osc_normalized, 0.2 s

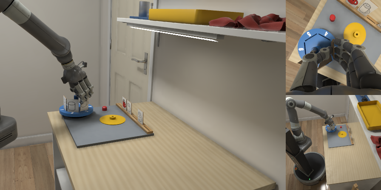R 513 -187 125, 33 -24 -92, -37 -92 11, 0, tips 0 -12 176, 30 9 178, 0 10 178, -30 10 178. Base. Camera -643 -797 541, 93 24 -29, 26 -96 5

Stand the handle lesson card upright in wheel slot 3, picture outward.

[-0.019, 0.007, -0.022, -0.014, -0.069, -0.009, 1.00, 0.000, 0.000, 0.000, 0.000, 0.000, 0.000, 0.000, 0.000, 0.000, 0.000, 0.000, 0.000, 0.000, 0.000, 0.000]
